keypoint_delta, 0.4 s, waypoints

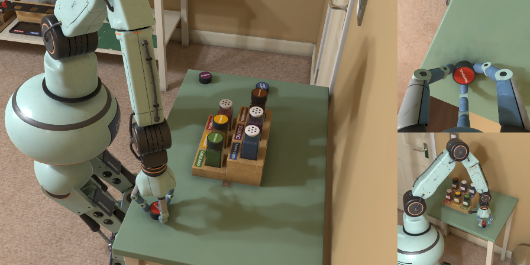R -104 932 745, 0 100 0, 99 0 -13, 41, tips 0 -28 147, 26 15 147, -24 14 147. Base. Camera 954, 0 67 74, 100 0 0

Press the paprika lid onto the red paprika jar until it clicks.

R500495501517500497483500501t500513495i483490492m518489491
